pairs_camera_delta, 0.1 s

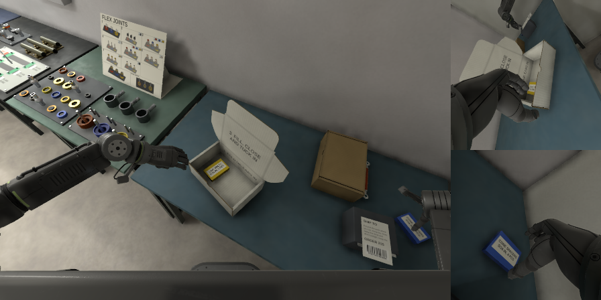R 619 226 614, 10 74 67, 95 -28 17, 75, tips 13 -5 105, 18 83 105, 3 83 105, -10 83 102, -23 83 88. L -163 55 651, 11 31 94, -99 3 11, 44, tips 13 -11 104, 18 -67 105, 3 -67 105, -10 -68 102, -23 -69 92. Base. Head 0 56. Camera 703, 0 -56 -83

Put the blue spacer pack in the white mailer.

R: position x=+0 y=+14 z=+20 grip=-1 thumb thumb_x=+0 thumb_y=+1 thumb_z=+0 index index_x=+0 index_y=-2 index_z=+0 middle middle_x=+0 middle_y=-1 middle_z=+0 ring ring_x=+0 ring_y=-1 ring_z=+0 little little_x=+0 little_y=-6 little_z=+2 | L: position x=+0 y=+0 z=+0 grip=+1 thumb thumb_x=+1 thumb_y=+0 thumb_z=+0 middle middle_x=+0 middle_y=+0 middle_z=+0 ring ring_x=+0 ring_y=+0 ring_z=+0 little little_x=+0 little_y=+0 little_z=+0 | base forward=+0 left=+0 turn_left=+0.0
